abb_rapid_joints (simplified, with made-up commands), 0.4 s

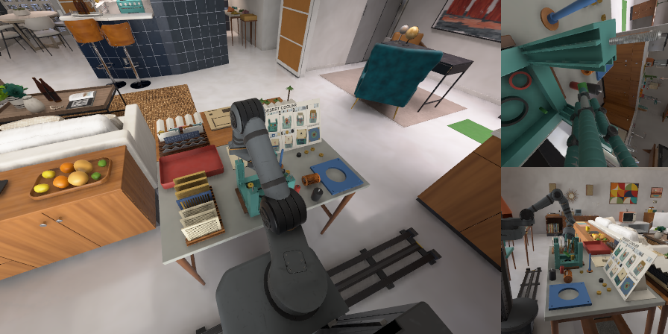R joints 14 -16 50 112 -76 64 13, 503 -233 144, -19 -70 -69, 46 -68 57, 25. Torso joints 800. Base. Camera 13 139 853, 62 -25 -74, -37 -93 0
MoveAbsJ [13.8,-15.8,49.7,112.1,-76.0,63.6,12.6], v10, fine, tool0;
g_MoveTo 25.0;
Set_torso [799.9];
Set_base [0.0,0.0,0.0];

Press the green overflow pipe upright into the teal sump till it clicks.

MoveAbsJ [9.1,-14.2,51.1,111.1,-73.2,67.8,-20.5], v80, fine, tool0;
g_MoveTo 17.9;
